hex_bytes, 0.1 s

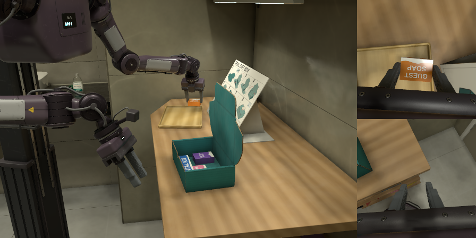R -112 418 726, 50 86 -13, -22 -1 -97, 36. L 70 492 1630, 8 95 31, 97 0 -25, 61. Base. Camera 556, -1 34 94, 100 3 0

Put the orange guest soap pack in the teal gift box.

8027FC802800800800ABE75C80775B8098A087B79B800800800
